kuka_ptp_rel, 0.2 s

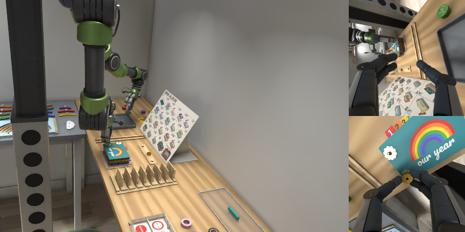R joints -73 -1 83 -13 -43 -161, 227 186 879, 1 -1 -100, -50 -86 0, 14, tips 0 -17 145, 12 15 147, -12 13 146. L joints 39 29 45 2 -94 -163, 400 434 950, -52 -69 -50, 24 45 -86, 40, tips 0 29 146, 12 -28 147, -12 -28 147. Torso joints 822. Base. Camera -83 -1160 1629, 41 82 -39, 91 -40 12

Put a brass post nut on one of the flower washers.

R: PTP_REL {A1 -0.01, A2 0.12, A3 -0.71, A4 -0.15, A5 0.58, A6 0.21}
R: GRIP(0.0)
L: PTP_REL {A1 -0.01, A2 -0.02, A3 0.05, A4 0.00, A5 -0.02, A6 0.01}
L: GRIP(40.4)
